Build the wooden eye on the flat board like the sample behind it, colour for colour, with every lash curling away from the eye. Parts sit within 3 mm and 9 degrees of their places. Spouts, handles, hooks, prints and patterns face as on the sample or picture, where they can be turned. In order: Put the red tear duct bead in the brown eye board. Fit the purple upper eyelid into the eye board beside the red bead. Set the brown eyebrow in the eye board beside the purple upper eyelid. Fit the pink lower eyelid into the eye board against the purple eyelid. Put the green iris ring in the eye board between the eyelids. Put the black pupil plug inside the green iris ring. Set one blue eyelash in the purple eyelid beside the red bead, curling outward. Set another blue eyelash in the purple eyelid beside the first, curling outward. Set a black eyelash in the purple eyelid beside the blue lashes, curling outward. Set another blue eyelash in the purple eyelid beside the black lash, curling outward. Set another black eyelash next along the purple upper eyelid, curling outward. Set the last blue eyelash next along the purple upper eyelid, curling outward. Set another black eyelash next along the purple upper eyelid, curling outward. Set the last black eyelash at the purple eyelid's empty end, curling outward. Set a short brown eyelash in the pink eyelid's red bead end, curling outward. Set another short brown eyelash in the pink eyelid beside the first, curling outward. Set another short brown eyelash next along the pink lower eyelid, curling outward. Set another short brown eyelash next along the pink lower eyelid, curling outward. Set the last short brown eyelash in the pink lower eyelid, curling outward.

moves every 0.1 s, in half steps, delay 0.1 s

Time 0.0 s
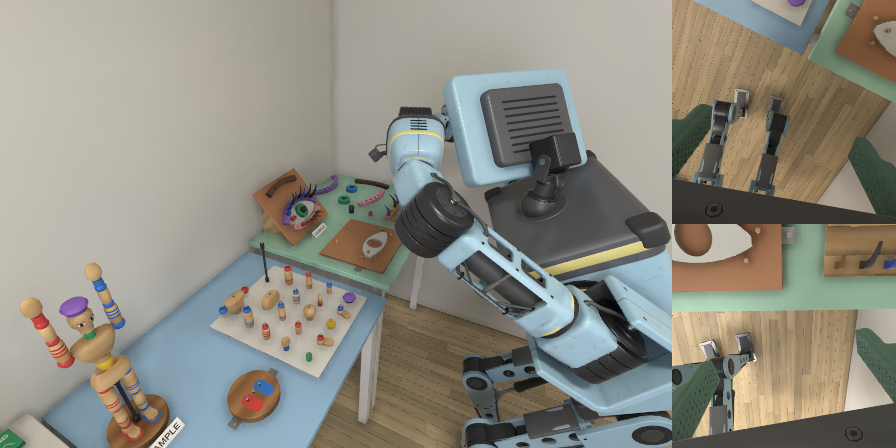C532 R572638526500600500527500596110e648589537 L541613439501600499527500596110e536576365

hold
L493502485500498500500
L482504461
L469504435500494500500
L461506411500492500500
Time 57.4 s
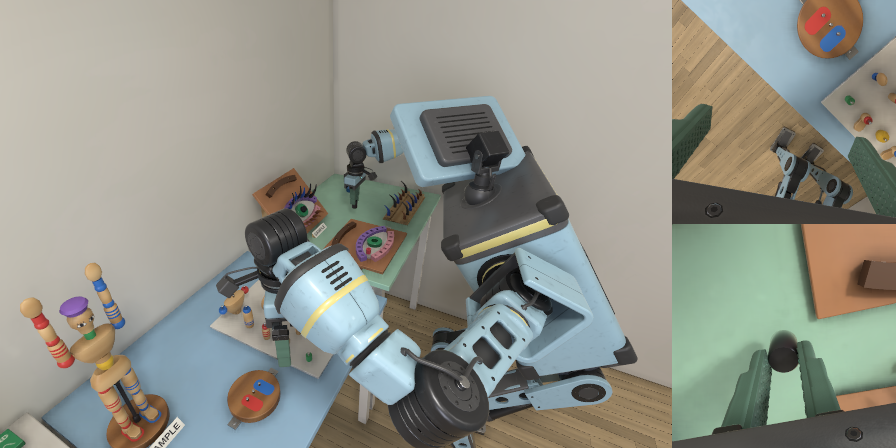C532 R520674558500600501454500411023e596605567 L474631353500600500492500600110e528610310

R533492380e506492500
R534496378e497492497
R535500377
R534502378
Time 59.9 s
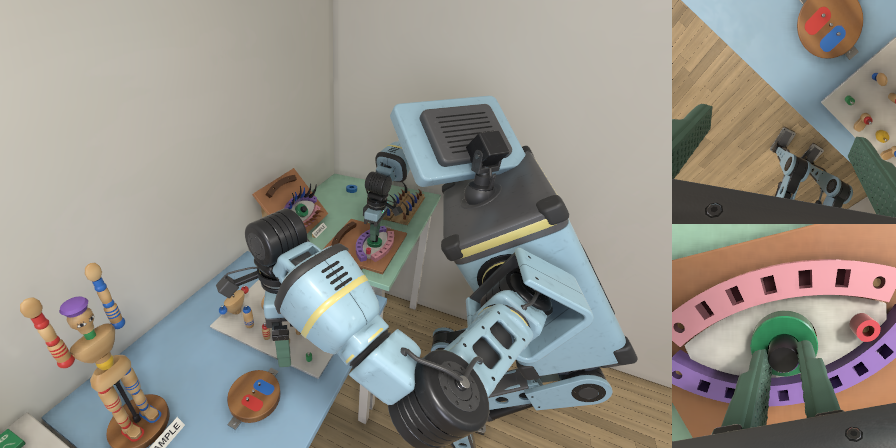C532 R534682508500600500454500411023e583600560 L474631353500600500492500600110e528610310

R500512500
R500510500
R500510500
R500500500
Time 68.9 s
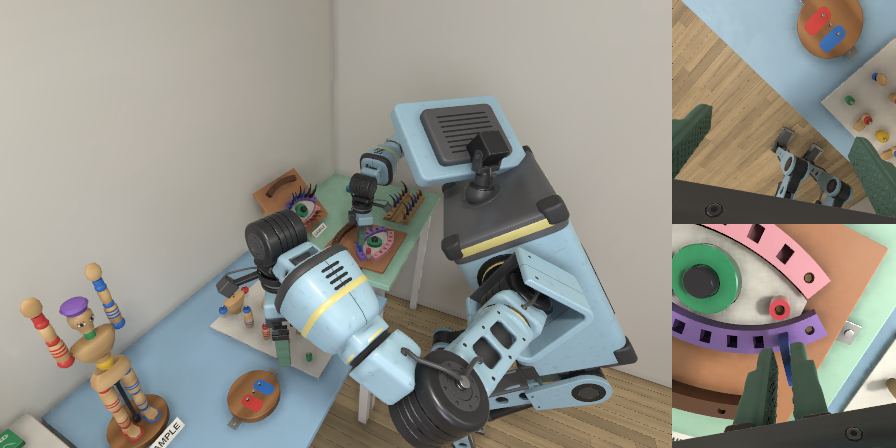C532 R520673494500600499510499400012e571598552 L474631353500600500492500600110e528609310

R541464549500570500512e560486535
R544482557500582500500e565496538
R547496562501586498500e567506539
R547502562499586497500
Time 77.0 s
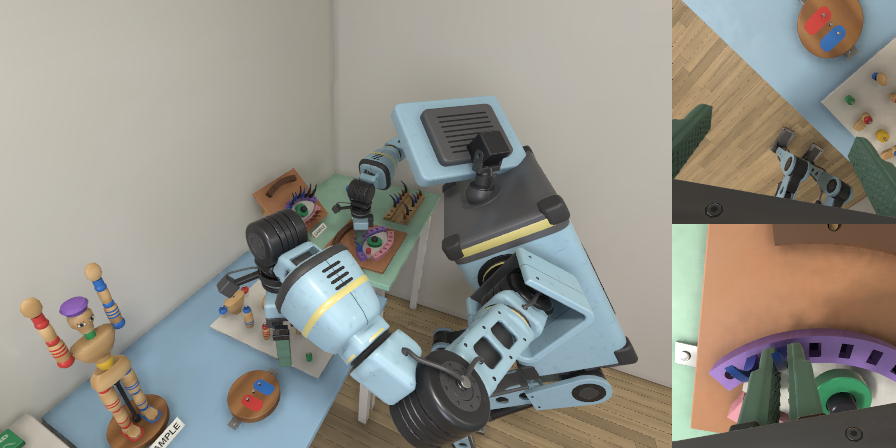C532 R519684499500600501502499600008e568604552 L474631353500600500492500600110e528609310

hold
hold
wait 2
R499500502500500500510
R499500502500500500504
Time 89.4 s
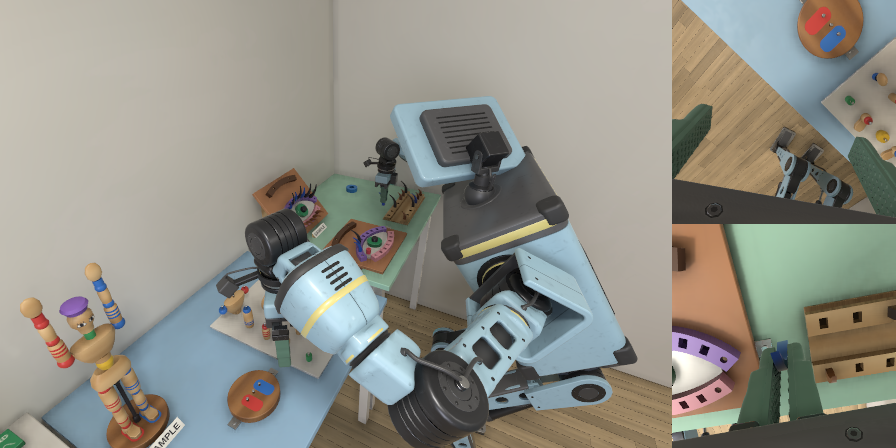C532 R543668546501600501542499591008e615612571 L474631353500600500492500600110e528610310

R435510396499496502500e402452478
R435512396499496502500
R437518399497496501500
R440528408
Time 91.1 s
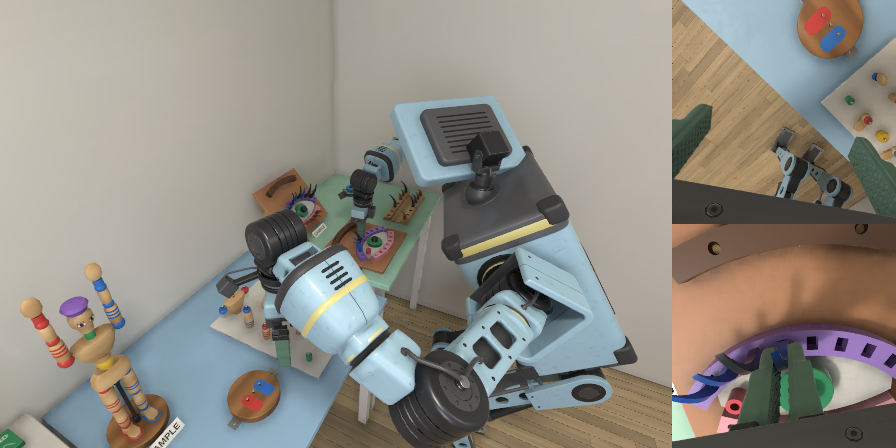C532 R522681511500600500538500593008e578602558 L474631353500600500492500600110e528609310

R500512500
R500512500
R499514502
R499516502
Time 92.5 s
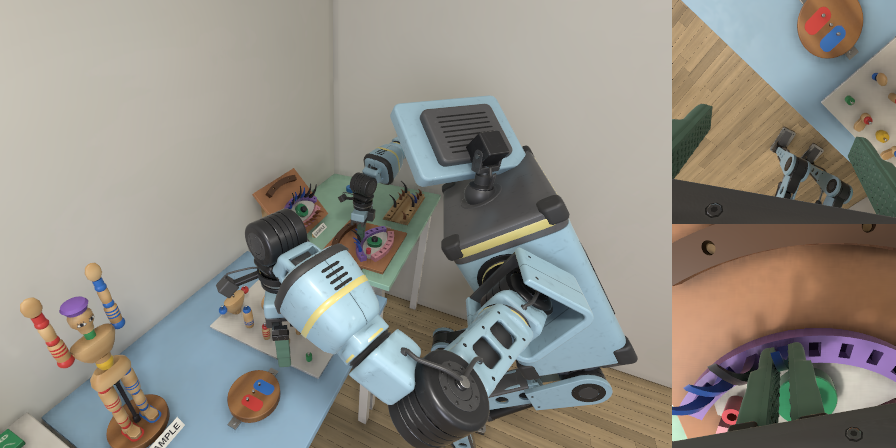C532 R522684511500600501538500593018e577603558 L474631353500600500492500600110e528609310

R500474500
R499446502
R503422505
R509412511
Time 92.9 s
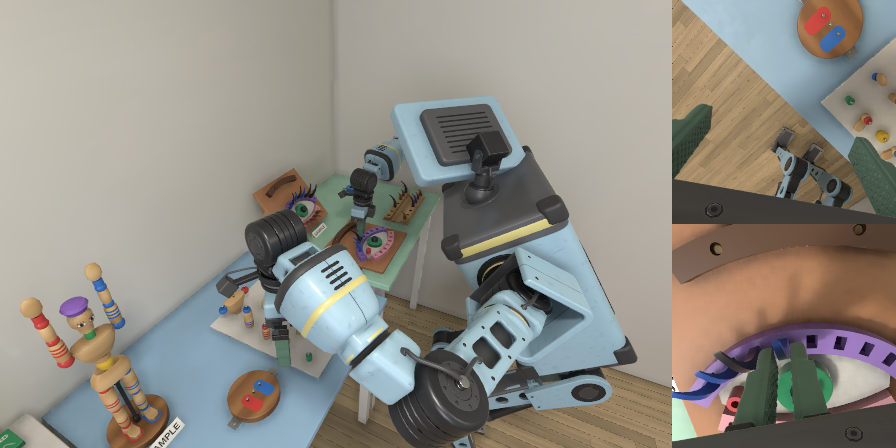C532 R522676511500600500538500593012e580599558 L474631353500600500492500600110e528609310

R525424538500502500500e556486523
R544448571500504500512
R560476593501504498500
R565494602501504498500
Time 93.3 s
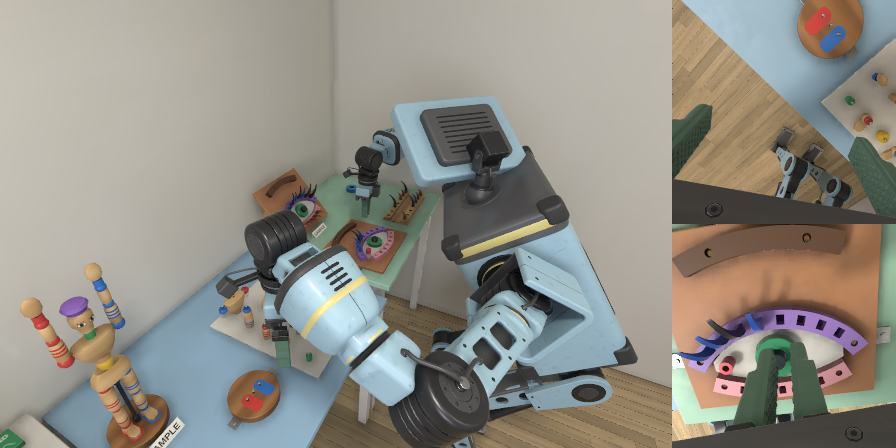C532 R528661522499600500539500592024e596599565 L474631353500600500492500600110e528609310

R567504604501504498500
R566510606501504498500
R566512606500504500500
R566512606500506500500
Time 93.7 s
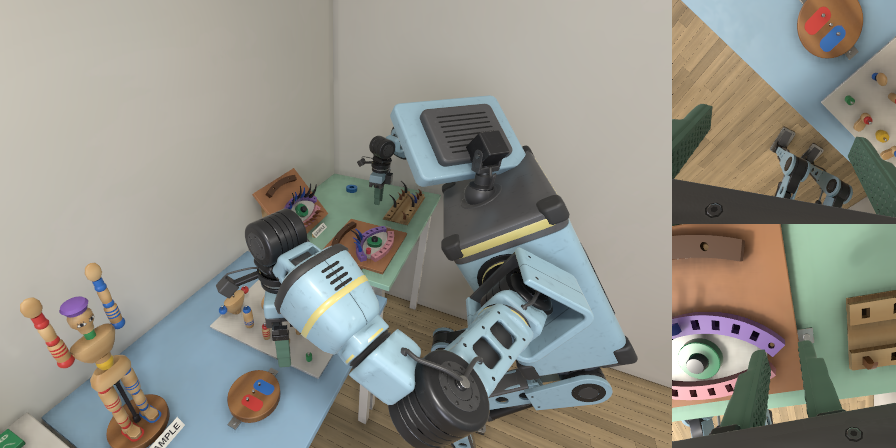C532 R541662542500600500542500591024e613607570 L474631353500600500492500600110e528609310

R566516606
R566522606503504499500
R560534598503504499500
R552548585503504499500
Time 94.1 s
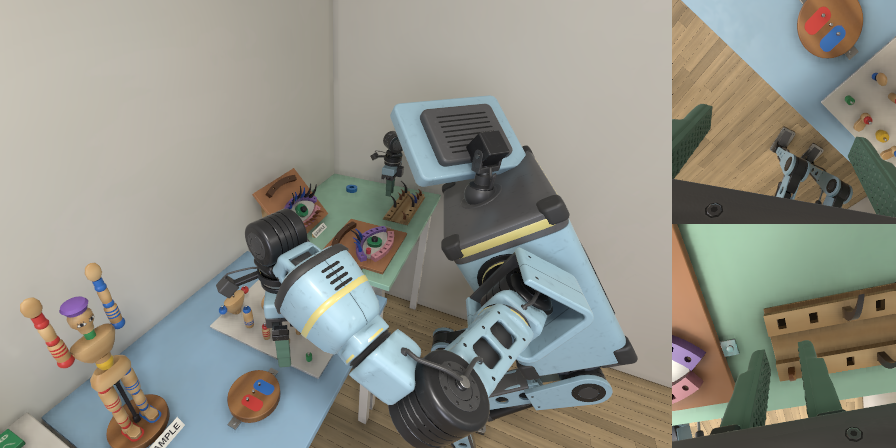C532 R557666568499600500545501589024e635627571 L474631353500600500492500600110e528609310

R536568558
R518582529501502498500e523520495
R507572511
R501554503
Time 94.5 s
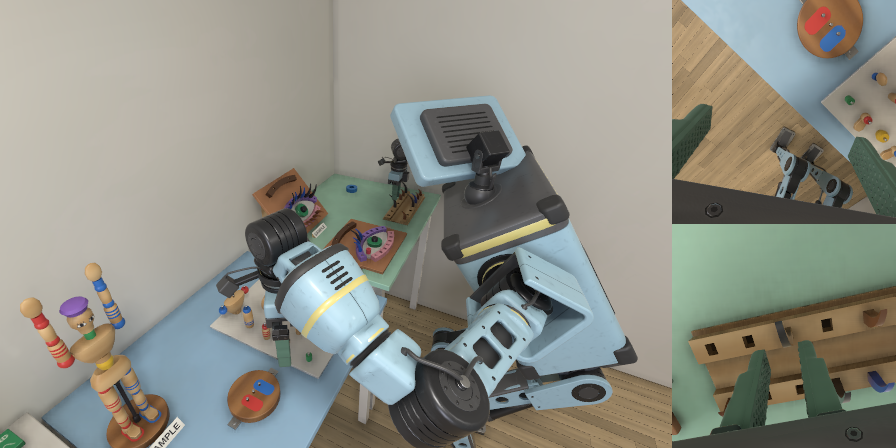C532 R564681578500600499547500588024e640633570 L474631353500600500492500600110e528609310

R499528502
R500510500
hold
hold
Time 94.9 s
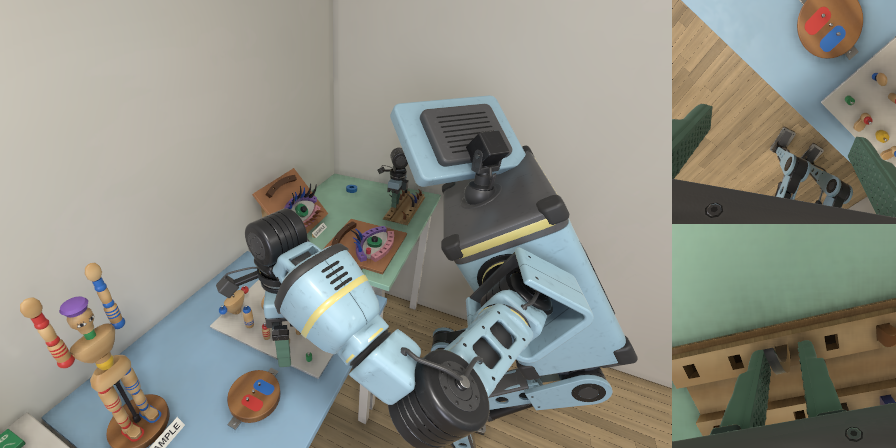C532 R564687578500600500547500588024e640633570 L474631353500600500492500600110e528609310

hold
R500502500500500500476
hold
hold
hold
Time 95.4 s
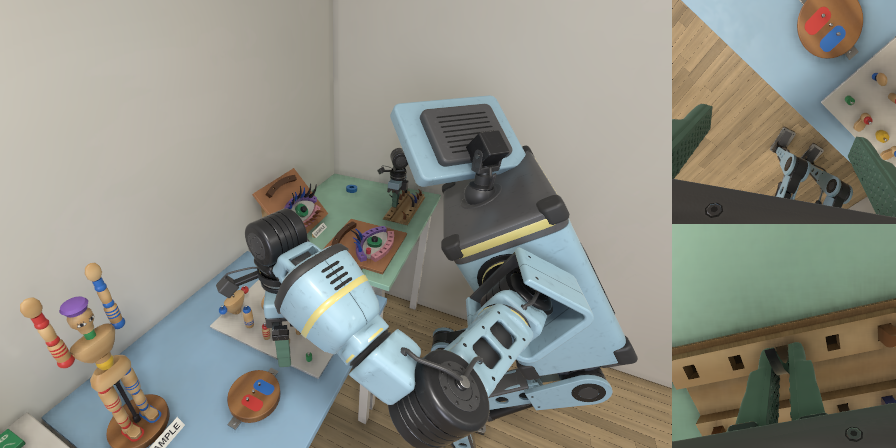C532 R564687578500600500547500588008e640633570 L474631353500600500492500600110e528609310

R498496499
R499474497
R496452492
R482444471
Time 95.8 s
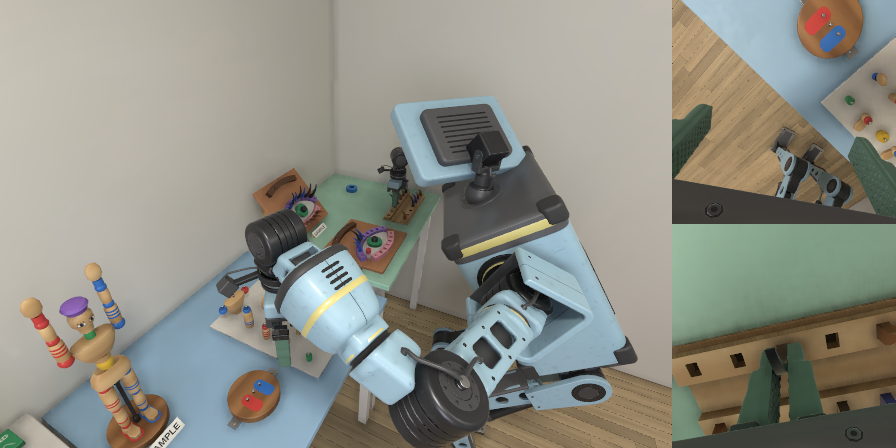C532 R564683578500600500547500588008e640633570 L474631353500600500492500600110e528609310

R467446447500502500500
R451460425500504500500
R441478411500504500500
R437494403500504500500
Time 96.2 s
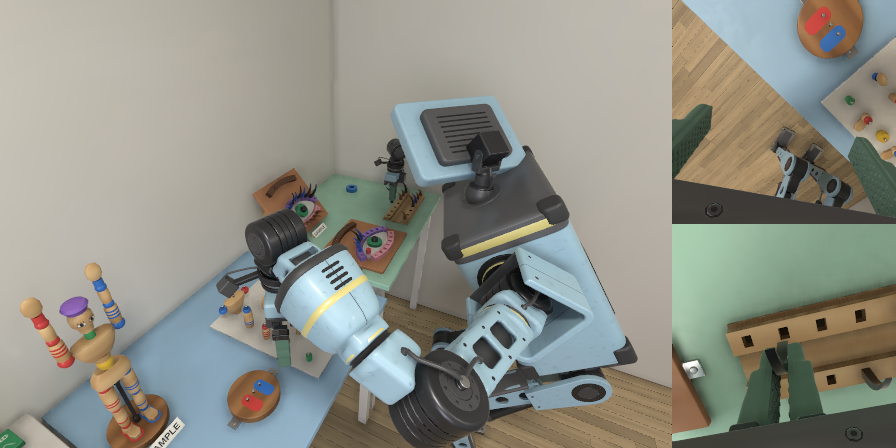C532 R555673565500600501548499588008e630622572 L474631353500600500492500600110e528609310

R436502401498504499500
R436504401497504501500e410446493
R436504401499504502500
R436506401499504502500
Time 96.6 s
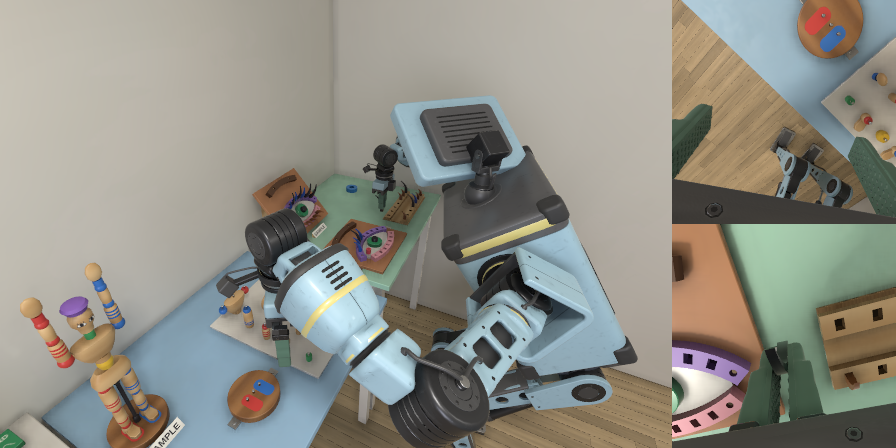C532 R541673543501600501551499586008e610609571 L474631353500600500492500600110e528609310

R438508401497504501500
R442512409497504501500
R446518421499504502500
R462524443e437494473
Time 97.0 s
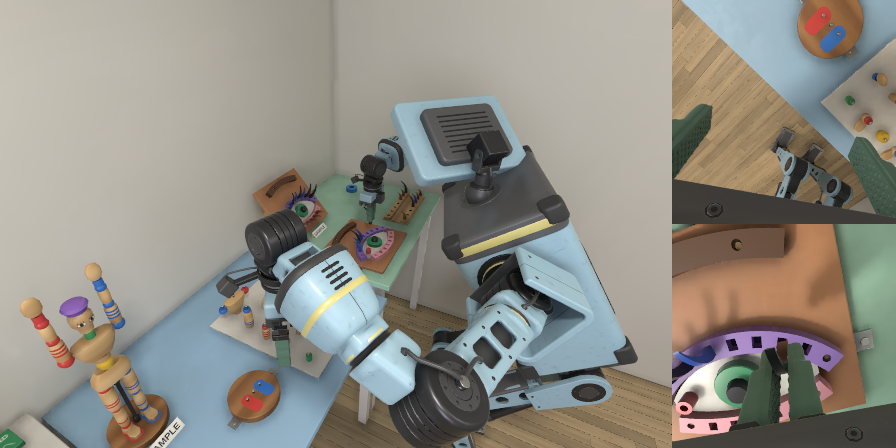C532 R529675523501600501554499584008e588601563 L474631353500600500492500600110e528609310

R477524467e463508486
R489514488
R497504497
hold
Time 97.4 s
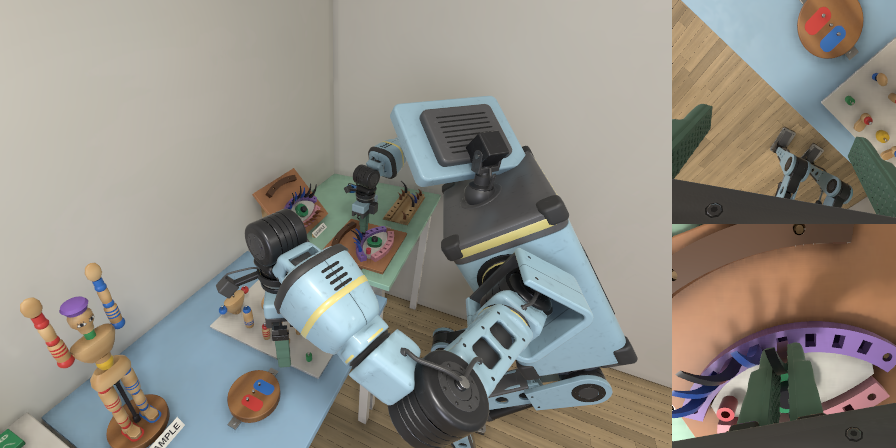C532 R524679516500600501554499584008e583602561 L474631353500600500492500600110e528610310

hold
R500502500
R502504501500502500500
R503506499
R500508500
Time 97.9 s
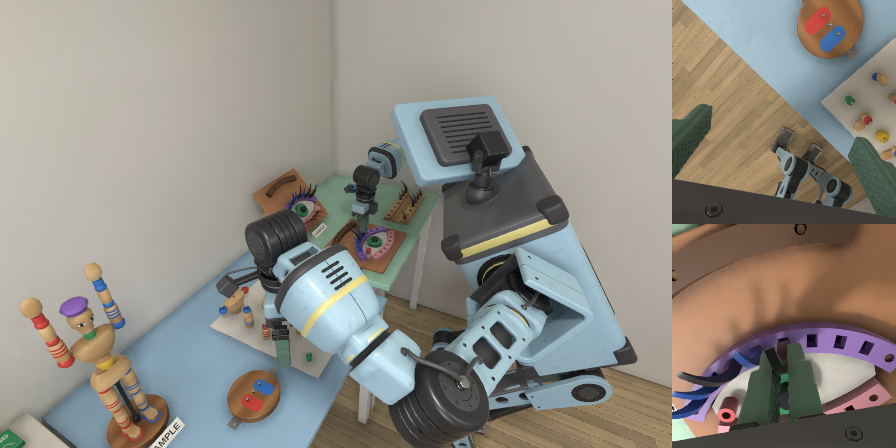C532 R524680516500600500555500584008e583602561 L474631353500600500492500600110e528610310

R500510500
R500512500
R500512500
R500512500
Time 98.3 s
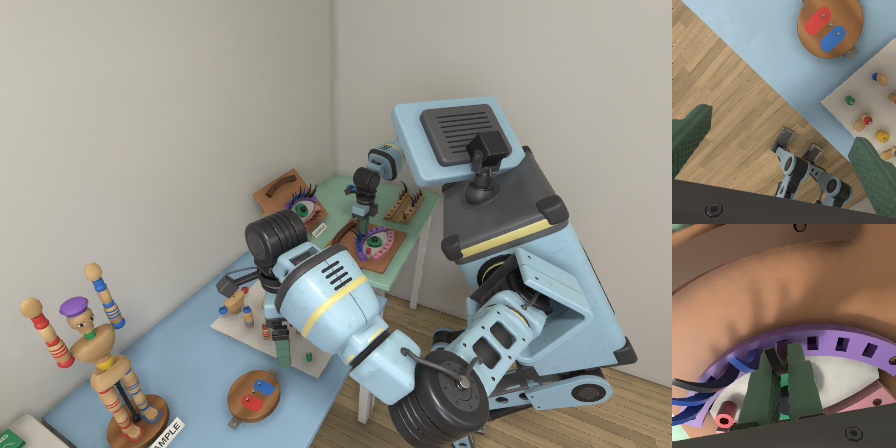C532 R524682516500600501555500584008e582603561 L474631353500600500492500600110e528610310

R500512500
R500514500
R500516500
R500514500
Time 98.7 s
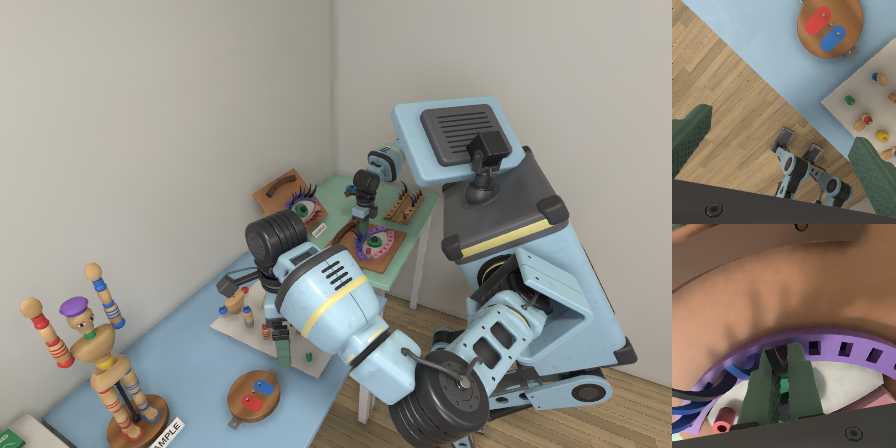C532 R524684516500600501555500584008e582603561 L474631353500600500492500600110e528610310

R500500500
hold
hold
hold
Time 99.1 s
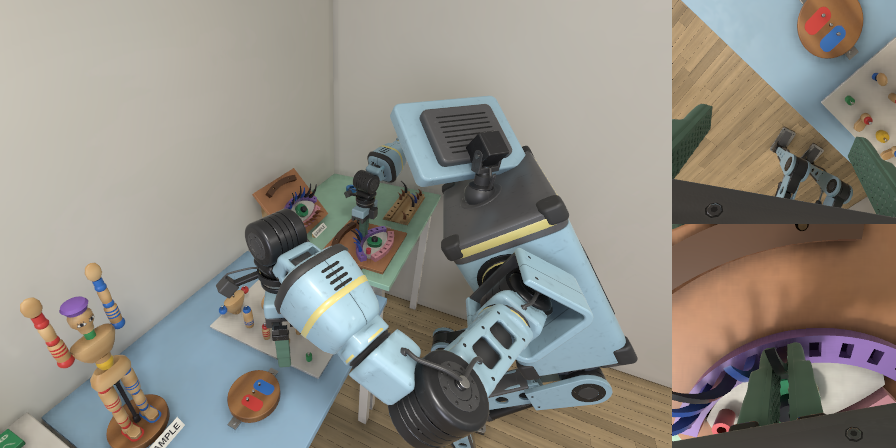C532 R524684516500600501555500584008e582603561 L474631353500600500492500600110e528610310

hold
hold
R500500500500500500510
R500500500500500500504
R500492500
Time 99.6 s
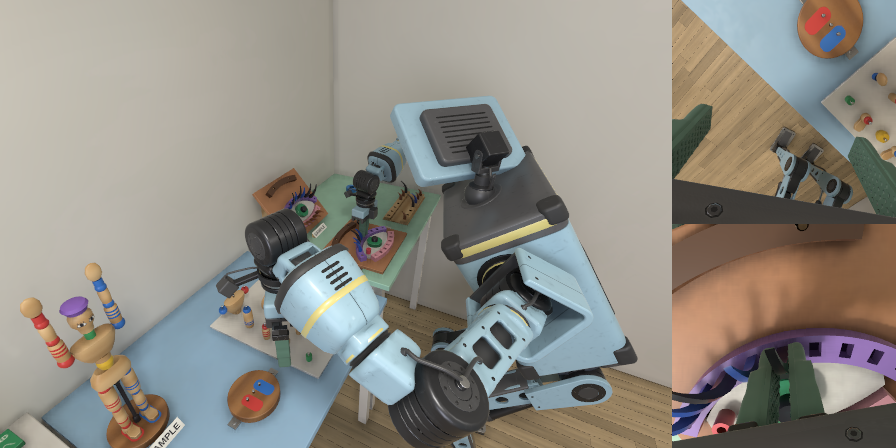C532 R524684516500600501555500584018e582603561 L474631353500600500492500600110e528610310

R500466500
R502436501
R505414504
R514410515
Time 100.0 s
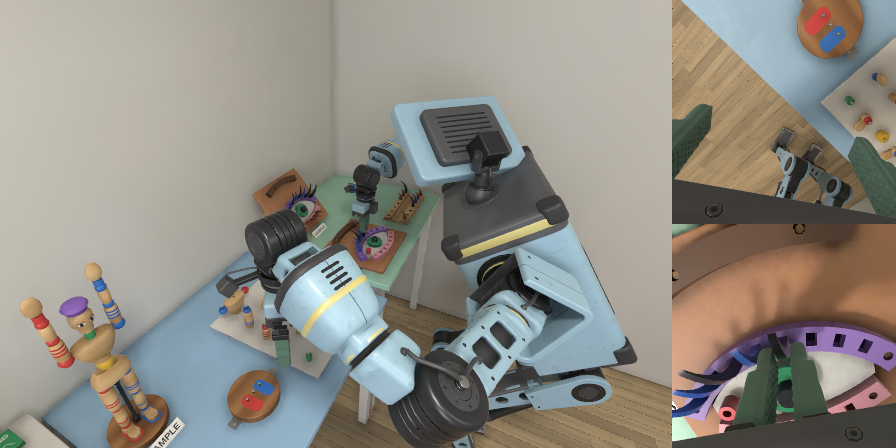C532 R525677516500600501555500583012e584600560 L474631353500600500492500600110e528610310

R537428542500498500500e562496523
R560454566501496498512
R577480585
R583498593500496500500
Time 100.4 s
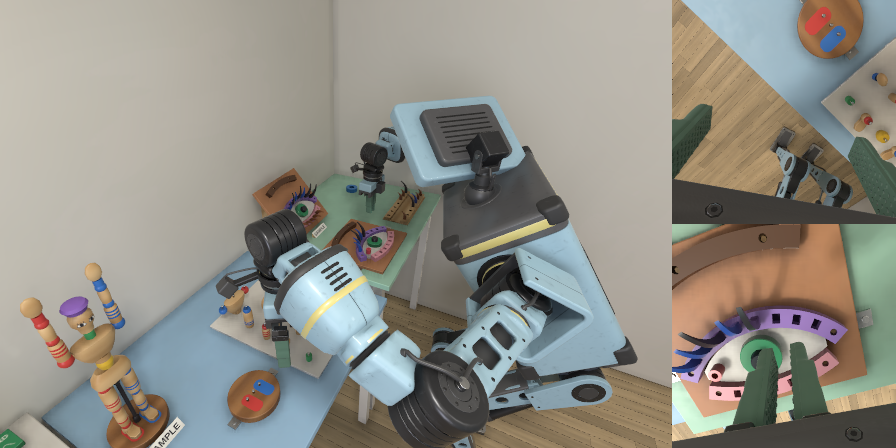C532 R534660527500600501554499584022e604601567 L474631353500600500492500600110e528610310

R584510595
R586514596501496498500
R586514596
R586514596501496498500
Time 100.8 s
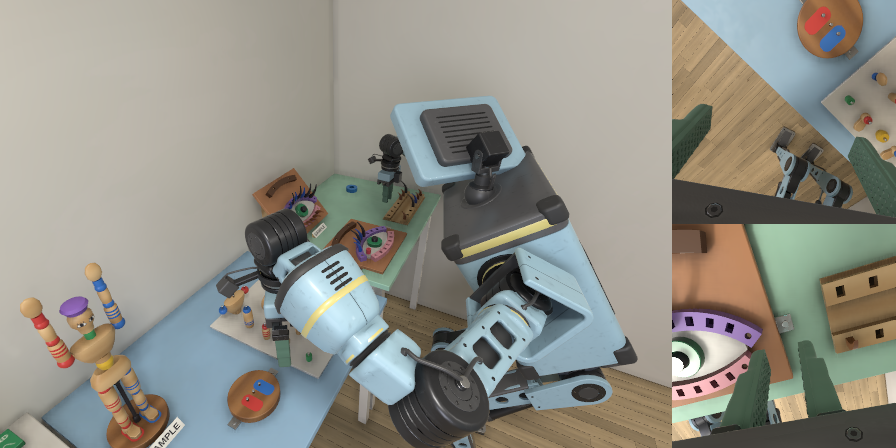C532 R553662548500600500551500586024e629619572 L474631353500600500492500600110e528610310

R586514596501496498500
R584514595e570590479
R584516595501498498500e566574473
R585524593501496498500e564548471
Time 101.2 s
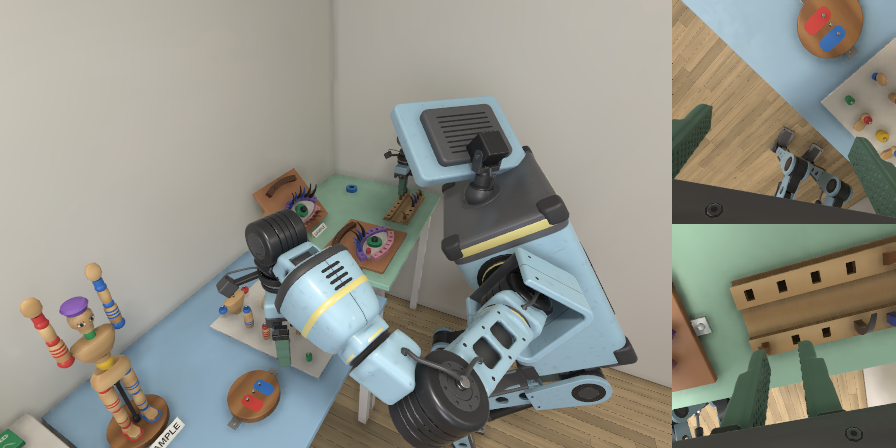C532 R571665568499600499549501587024e645639568 L474631353500600500492500600110e528609310

R579536587503496499500e564522471
R568550575e562500472
R544570551503498497500e547494478
R523578527
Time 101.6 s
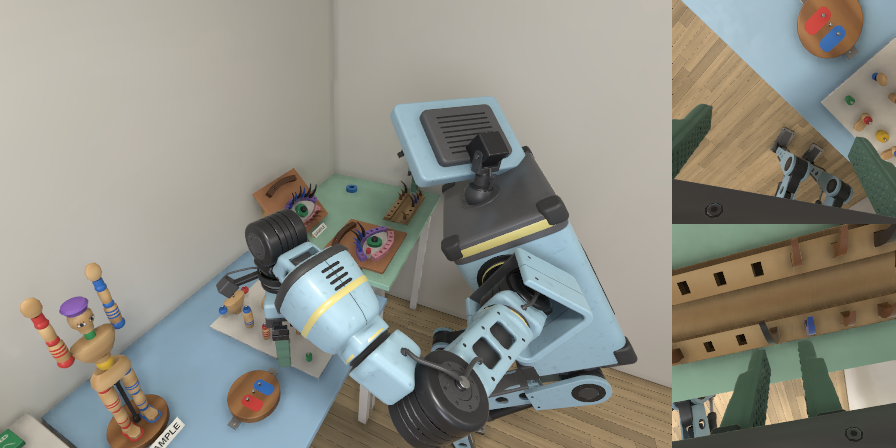C532 R587674585500600499547501588024e658642562 L474631353500600500492500600110e528610310

R507568511
R501548503
R500524500
hold
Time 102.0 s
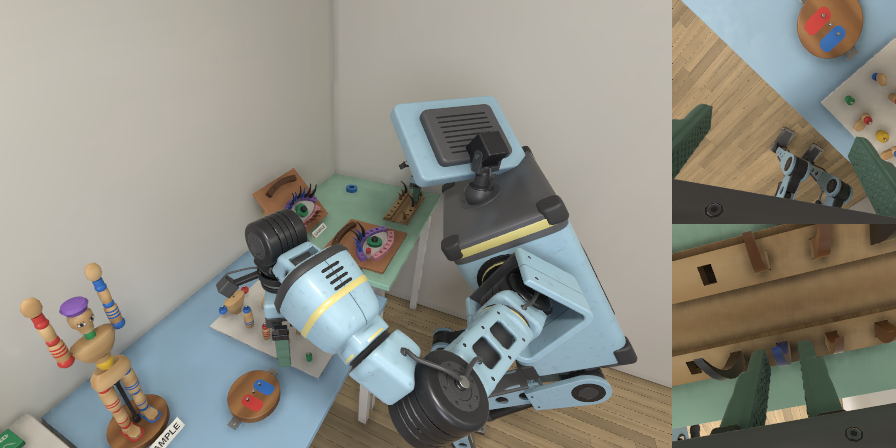C532 R589687587501600500547499589024e660643560 L474631353500600500492500600110e528610310

hold
R500498500499500502500
R499498502499500502476
hold
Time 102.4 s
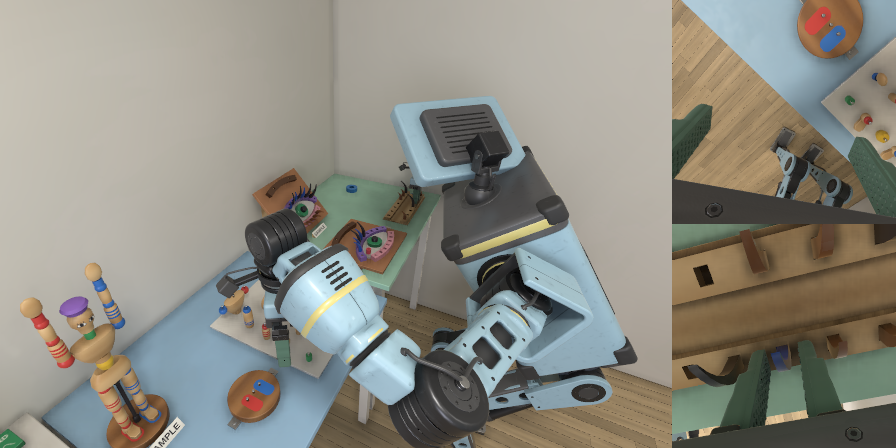C532 R589687588500600500546500589024e660643560 L474631353500600500492500600110e528610310

hold
hold
R500494500
R500474500
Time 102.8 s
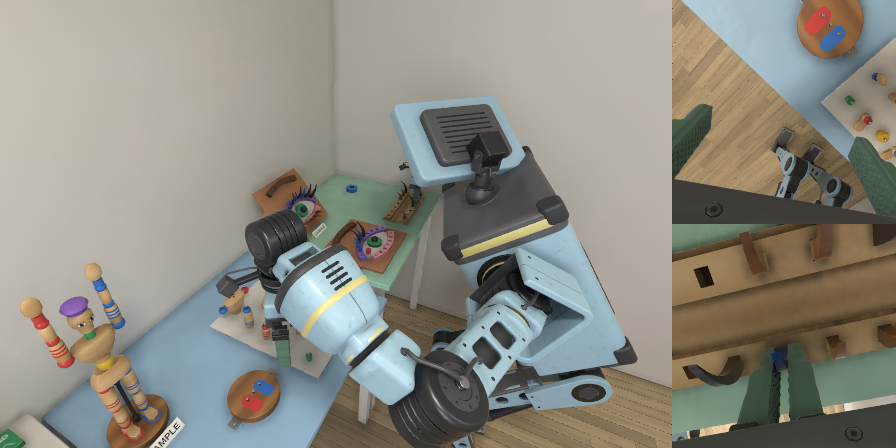C532 R589687588500600500547500589008e660643560 L474631353500600500492500600110e528610310

R499448497
R497426495
R490416491501502498500e482472515
R470430469501504498500e477460520
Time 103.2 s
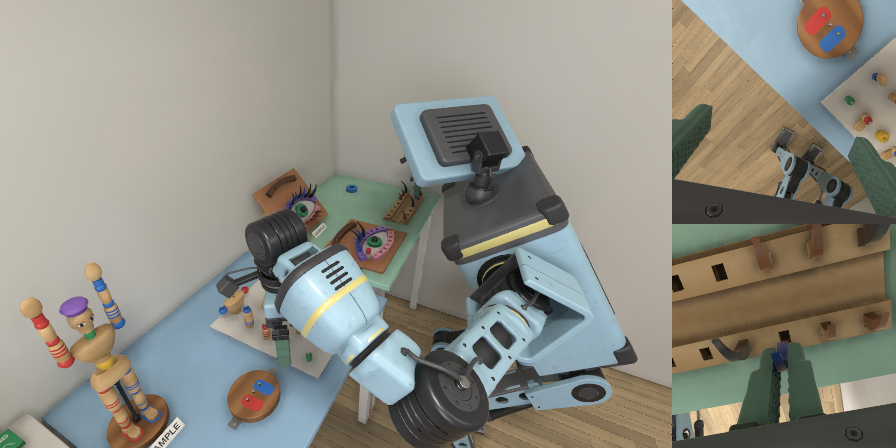C532 R588674587500600500547500588008e657640562 L474631353500600500492500600110e528609310

R449454443500506500500
R432476425500508500500
R423492415498510499500
R420504412498512499500
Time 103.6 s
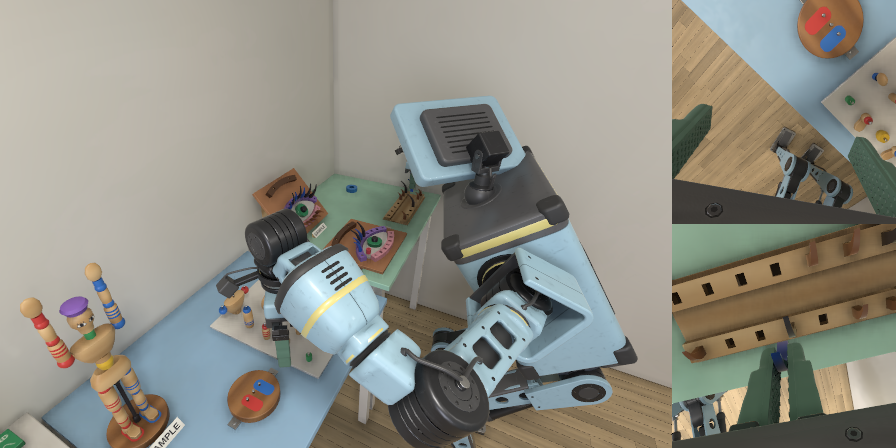C532 R576665574501600501551499586008e647633568 L474631353500600500492500600110e528610310

R418510412499512502500
R418512412499510502500
R418512410499510502500
R416512409499510502500
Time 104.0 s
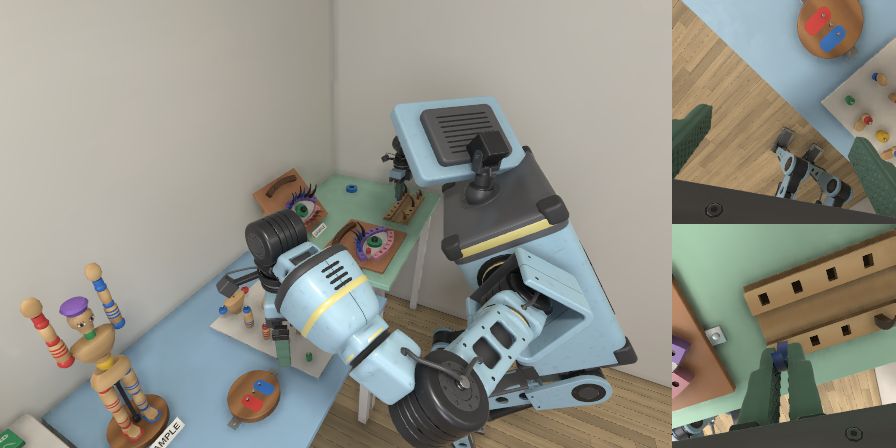C532 R561667557501600501558499582008e634626571 L474631353500600500492500600110e528610310

R416512411497510501500
R418514412497512501500e389460493
R420518412499512502500e385468483
R426528419499510502500e394476477
